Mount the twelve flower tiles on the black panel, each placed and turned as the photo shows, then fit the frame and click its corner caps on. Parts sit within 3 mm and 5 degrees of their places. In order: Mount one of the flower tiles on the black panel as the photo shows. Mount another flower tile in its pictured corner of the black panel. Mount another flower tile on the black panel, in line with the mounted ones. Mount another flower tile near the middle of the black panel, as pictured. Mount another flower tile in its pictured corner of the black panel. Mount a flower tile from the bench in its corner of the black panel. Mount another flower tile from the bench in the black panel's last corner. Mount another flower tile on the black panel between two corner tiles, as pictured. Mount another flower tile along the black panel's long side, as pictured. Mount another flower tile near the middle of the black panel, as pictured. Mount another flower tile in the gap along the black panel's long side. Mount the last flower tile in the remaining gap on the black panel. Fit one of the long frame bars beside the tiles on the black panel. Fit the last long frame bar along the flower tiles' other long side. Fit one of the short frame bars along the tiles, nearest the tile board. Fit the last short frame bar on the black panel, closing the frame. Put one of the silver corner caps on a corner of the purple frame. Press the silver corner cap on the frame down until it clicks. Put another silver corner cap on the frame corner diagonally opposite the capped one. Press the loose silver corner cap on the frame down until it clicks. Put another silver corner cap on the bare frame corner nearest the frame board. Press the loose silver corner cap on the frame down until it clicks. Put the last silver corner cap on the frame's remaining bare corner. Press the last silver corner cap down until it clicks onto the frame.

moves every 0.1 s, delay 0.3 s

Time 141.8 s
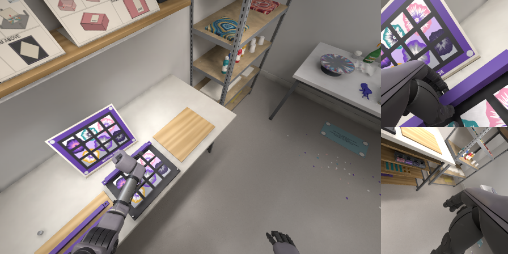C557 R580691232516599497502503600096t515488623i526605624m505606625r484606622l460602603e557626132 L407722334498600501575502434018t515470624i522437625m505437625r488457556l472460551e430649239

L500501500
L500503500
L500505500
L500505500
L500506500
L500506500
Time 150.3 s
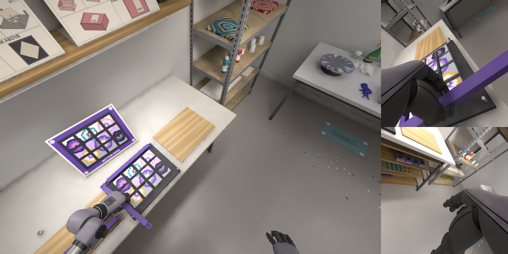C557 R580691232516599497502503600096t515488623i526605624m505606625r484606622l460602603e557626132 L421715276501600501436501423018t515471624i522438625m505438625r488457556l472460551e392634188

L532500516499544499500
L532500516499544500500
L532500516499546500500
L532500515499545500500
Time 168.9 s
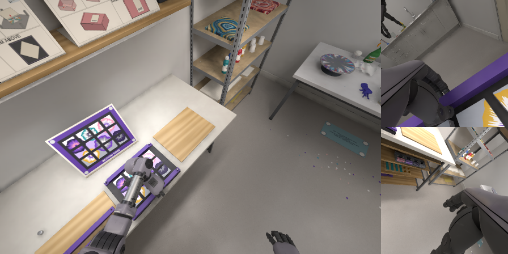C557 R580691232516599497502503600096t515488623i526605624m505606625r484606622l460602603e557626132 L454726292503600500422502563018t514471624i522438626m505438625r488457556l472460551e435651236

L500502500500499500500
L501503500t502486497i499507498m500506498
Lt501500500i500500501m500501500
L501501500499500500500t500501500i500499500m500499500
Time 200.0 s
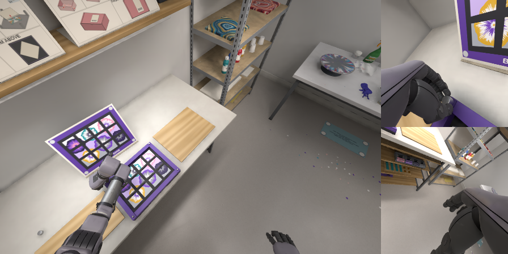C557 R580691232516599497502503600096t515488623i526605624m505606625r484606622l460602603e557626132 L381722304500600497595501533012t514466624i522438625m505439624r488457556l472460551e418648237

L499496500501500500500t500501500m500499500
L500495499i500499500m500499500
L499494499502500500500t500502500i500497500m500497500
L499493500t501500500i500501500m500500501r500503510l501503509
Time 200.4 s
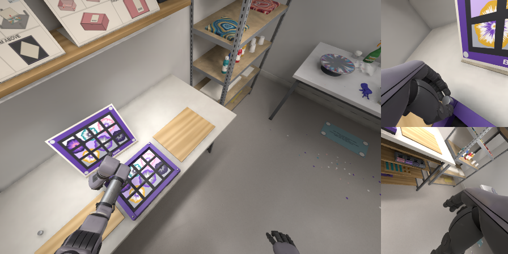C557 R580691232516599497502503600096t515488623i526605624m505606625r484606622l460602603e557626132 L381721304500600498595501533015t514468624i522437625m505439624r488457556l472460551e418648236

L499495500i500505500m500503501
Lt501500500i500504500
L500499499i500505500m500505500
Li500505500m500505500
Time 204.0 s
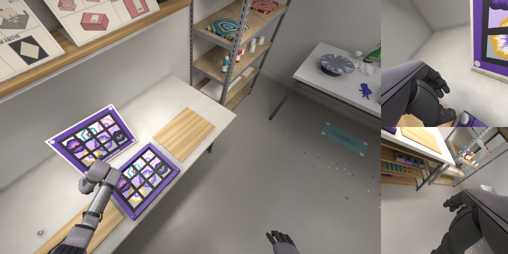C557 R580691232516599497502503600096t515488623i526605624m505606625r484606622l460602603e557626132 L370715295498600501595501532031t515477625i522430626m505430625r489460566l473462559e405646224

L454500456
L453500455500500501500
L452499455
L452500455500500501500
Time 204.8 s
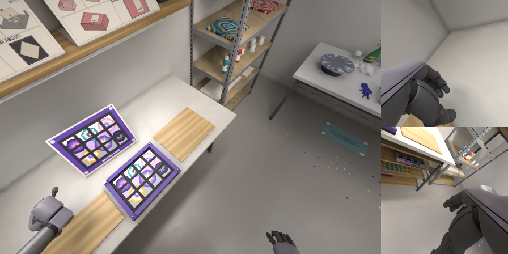C557 R580691232516599497502503600096t515488623i526605624m505606625r484606622l460602603e557626132 L330715257496600501595503532031t515477625i522430626m505430625r489460566l473462559e373620200

L481513482
L491516491
L497514497
L499509499
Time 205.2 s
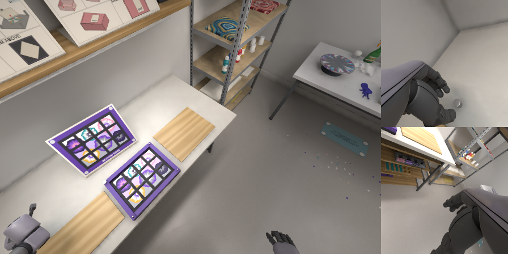C557 R580691232516599497502503600096t515488623i526605624m505606625r484606622l460602603e557626132 L317718244495600502595504532031t515477625i522430626m505430625r489460566l473462559e371616197

L501505500
hold
hold
hold
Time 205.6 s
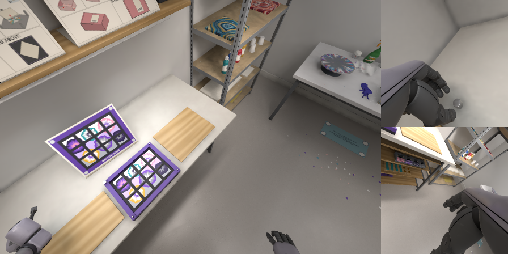C557 R580691232516599497502503600096t515488623i526605624m505606625r484606622l460602603e557626132 L316723243495600502595504532031t515477625i522430626m505430625r489460566l473462559e374621198

L495510502
L492520503500499500500
L495522503
L499516501t500497500i500503500m500502500
L499511500t500493500i499507500m500505500
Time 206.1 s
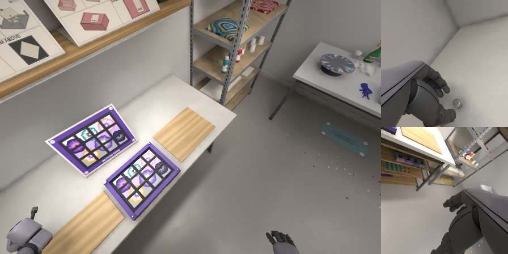C557 R580691232516599497502503600096t515488623i526605624m505606625r484606622l460602603e557626132 L315725244495600502595504532031t515477625i522430626m505430625r489460566l473462559e378626201

L500508500t500490500i499510500m500509500
L500504500t500489500i499507500m500511500
Lt500495500i499507500m500505500
Lt500499499i500503499m500502499
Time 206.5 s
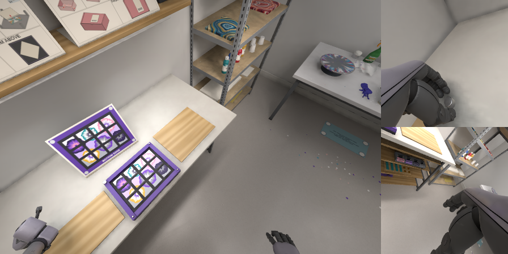C557 R580691232516599497502503600096t515488623i526605624m505606625r484606622l460602603e557626132 L314732244495600502594504533024t515473625i522435626m505433625r489460566l473462559e382631206

Lt501492497i499507498m500502498r500500499l500500499
Lt502484494i499509496m500506497r500500497l500500497
Lt502479493i499511496m500507497
Lm500508497r500500497
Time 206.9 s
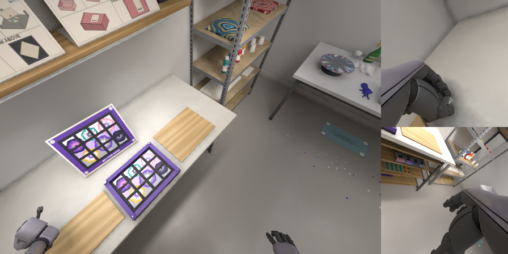C557 R580691232516599497502503600096t515488623i526605624m505606625r484606622l460602603e557626132 L314732244495600502594504533015t515469625i522440626m505440625r489460566l473462559e383631206

Li499512496r500500497l500500498
L500499500t503481493l500500498
L499493500r500500497l500500498
L499484501r500499497l500500498
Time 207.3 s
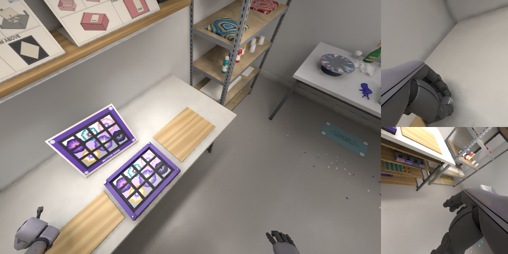C557 R580691232516599497502503600096t515488623i526605624m505606625r484606622l460602603e557626132 L314732244495600502594504533012t514467624i522440626m505440625r489460563l473462557e383631207

L501473505
L505467513r500499497l500499498
L511467527
L515473539499501500500
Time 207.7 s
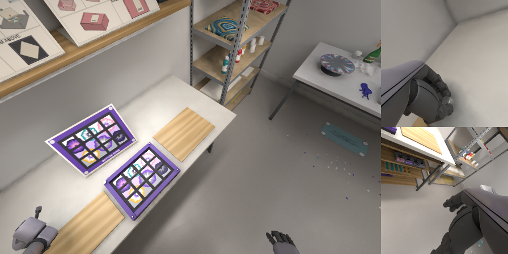C557 R580691232516599497502503600096t515488623i526605624m505606625r484606622l460602603e557626132 L314728245495600502594505533011t514466624i522440626m505440625r489459559l473462554e378626202

L518484545m500508496r500499499l500499499
L517494543498500499500
L513499533
L508500522r500499500l500499499
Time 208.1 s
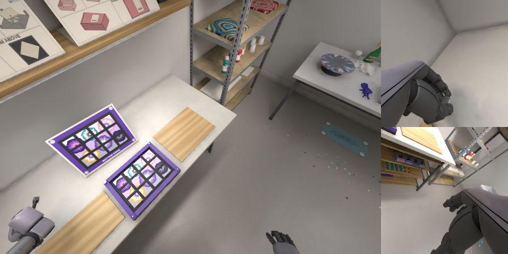C557 R580691232516599497502503600096t515488623i526605624m505606625r484606622l460602603e557626132 L319715257494600501595505532011t514466624i522440626m505440625r488459557l473461552e373621205

L503500509
hold
L500500500
hold
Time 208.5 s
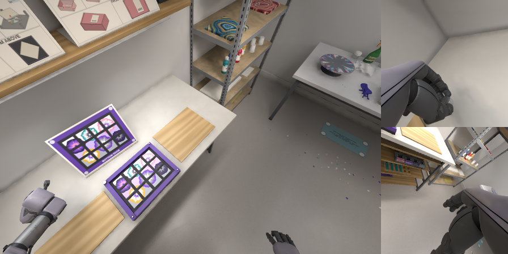C557 R580691232516599497502503600096t515488623i526605624m505606625r484606622l460602603e557626132 L323715269495600499594505532011t515467624i522440626m505440625r488458556l472460551e377626212

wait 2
B502498497
B507493487
B515485472
B523477457
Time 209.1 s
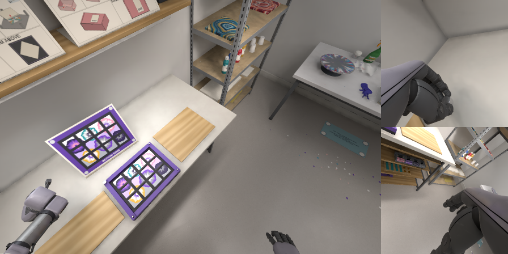C557 R580691232516599497502503600096t515488623i526605624m505606625r484606622l460602603e557626132 L323715270495600500595505532011t515467624i522440626m505440625r488457556l472460551e377626212

B529469444
B533464435
B537460429
B538459426
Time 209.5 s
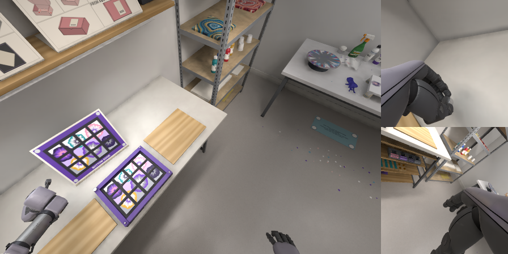C556 R585691232516599496507503600096t515488623i526605624m505606625r484606622l460602603e556626133 L330714284495600500596505527011t515467624i522440626m505440625r488457556l472460551e383626227

B538459425
B535461430
B533464435
B528470446
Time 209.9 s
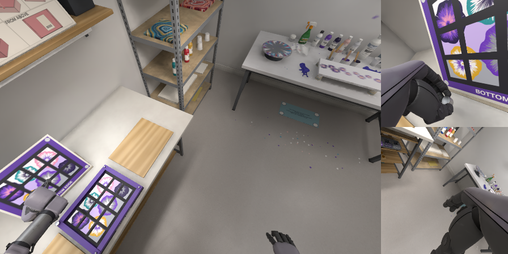C558 R588693228516599496509503600096t515488623i526605624m505606625r484606622l460602603e557628129 L334717284495600500597505525011t515467624i522440626m505440625r488457556l472460551e386628226

B522478459
B515486473
B506494488
hold
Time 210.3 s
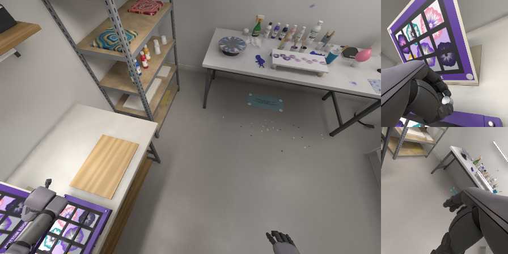C558 R588692230515599496506503600096t515488623i526605624m505606625r484606622l460602603e561627131 L334716280495600500596505528011t515467624i522440626m505440625r488457556l472460551e386627221

hold
hold
hold
hold
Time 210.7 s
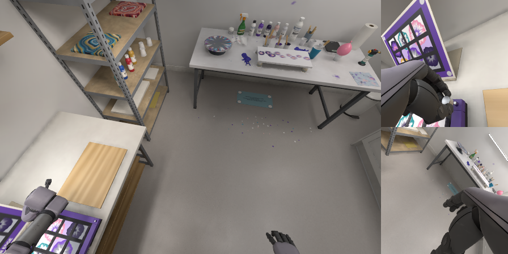C558 R583692228516599497502503600096t515488623i526605624m505606625r484606622l460602603e559627129 L326716267495600499595505532011t515467624i522440626m505440625r488457556l472460551e379627209

hold
L500502500501500500500
L499504501
L499506501502500500500
L499506502
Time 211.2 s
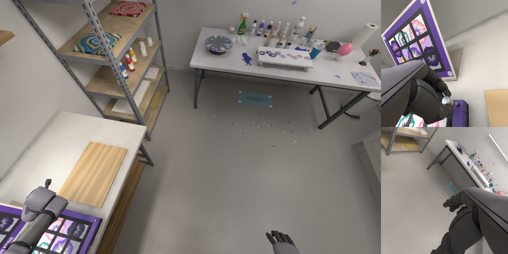C558 R583692229516599497502503600096t515488623i526605624m505606625r484606622l460602603e559627129 L326716268495600500595505532011t515467624i522440626m505440625r488457556l472460551e379627210

L499506500502500501500
L499506501503501501500
L499506500
L498505501502500500500
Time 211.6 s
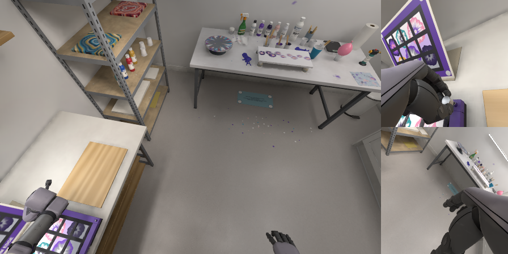C558 R583692229516599497502503600096t515488623i526605624m505606625r484606622l460602603e559627129 L326718269495600502595504532011t515467624i522440626m505440625r488457556l472460551e381629211

L499505501
L500505500
L501505500
L500504500
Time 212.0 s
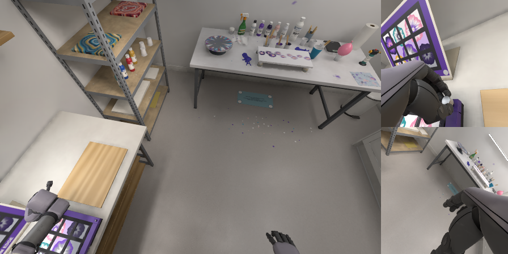C558 R583692229516599497502503600096t515488623i526605624m505606625r484606622l460602603e559627129 L325720269494600505595504532011t515467624i522440626m505440625r488457556l472460551e383630211

L500504499
L500505499
L500500500
L501498501
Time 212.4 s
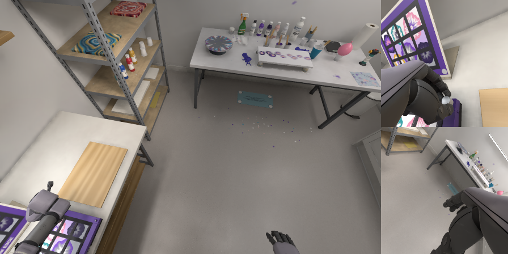C558 R583692229516599497502503600096t515488623i526605624m505606625r484606622l460602603e559627129 L325722269494600506595504532011t514467624i522440626m505441624r488457556l472460551e384631212

hold
hold
hold
hold
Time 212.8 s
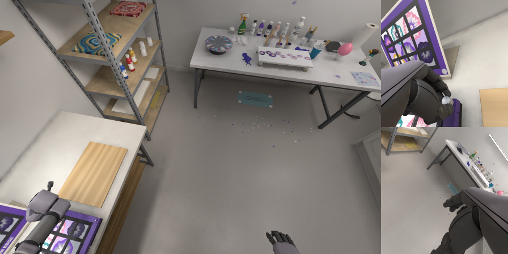C558 R583692229516599497502503600096t515488623i526605624m505606625r484606622l460602603e559627129 L325722269494600505595504532011t515467624i522440626m505441624r488457556l472460551e384631212

L501502501
L500503501
L501504501
L501504501
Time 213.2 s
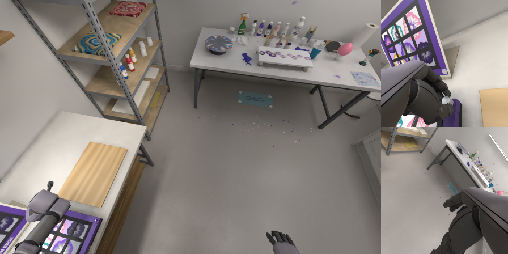C558 R583692229516599497502503600096t515488623i526605624m505606625r484606622l460602603e559627129 L325722269494600505595504532011t515467624i522440626m505441624r488457556l472460551e384632212

L500504501
hold
L501502501
hold
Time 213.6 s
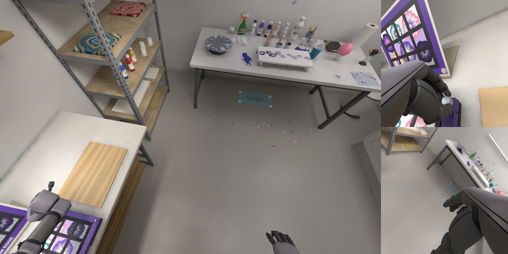C558 R583692229516599497502503600096t515488623i526605624m505606625r484606622l460602603e559627129 L325723269494600505595504532011t514467624i522440626m505440624r488457556l472460551e385633213

L501502500
L501503500
hold
L501501501
L501500499
L501502499
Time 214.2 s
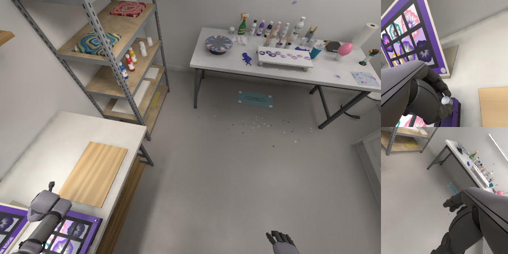C558 R583692229516599497502503600096t515488623i526605624m505606625r484606622l460602603e559627129 L325724269494600505595504532011t514467624i522440626m505440624r488457556l472460551e385633213

L500503499
L500503499
L500503499
hold
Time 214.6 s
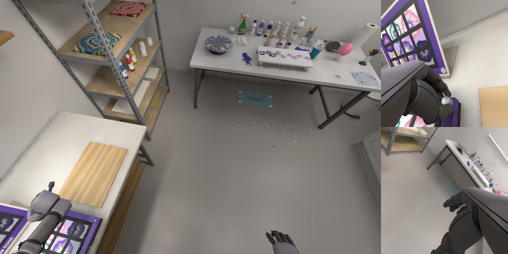C558 R583692229516599497502503600096t515488623i526605624m505606625r484606622l460602603e559627129 L325724269494600505595504531011t514467624i522440626m505440624r488457556l472460551e385633213

L501501500
hold
L501502500
L501503500
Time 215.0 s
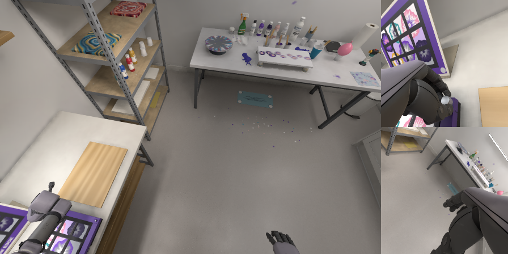C558 R583692229516599497502503600096t515488623i526605624m505606625r484606622l460602603e559627129 L325724269494600505595504531011t514467624i522440626m505440624r488457556l472460551e385633213

L501504499
hold
L501504500
L501504500
L501505499
